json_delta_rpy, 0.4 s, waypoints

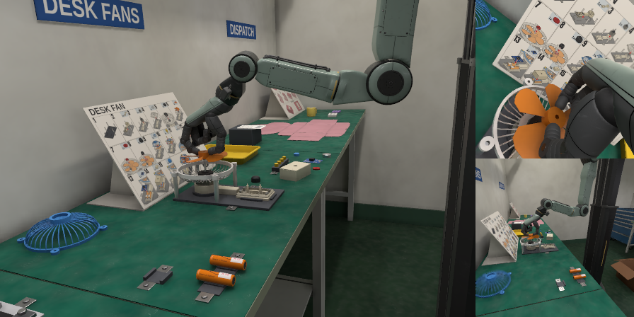R 553 95 913, -1 1 -100, 100 -2 -1, 12, tips 22 34 128, 23 78 130, 8 53 78, -13 50 70. Base. Camera 88 969 1156, 38 -89 -25, -93 -37 -6

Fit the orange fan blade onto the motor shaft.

{"arm": {"position": {"x": 1.4, "y": 0.2, "z": -5.3}, "rotation": {"roll": -0.2, "pitch": -0.3, "yaw": 0.1}, "grip": 0.07, "thumb": {"thumb_x": 0.0, "thumb_y": 2.2, "thumb_z": -1.0}, "index": {"index_x": 0.0, "index_y": -3.5, "index_z": -1.2}, "middle": {"middle_x": 0.0, "middle_y": 0.0, "middle_z": -0.1}, "ring": {"ring_x": 0.0, "ring_y": 0.0, "ring_z": -0.1}}}
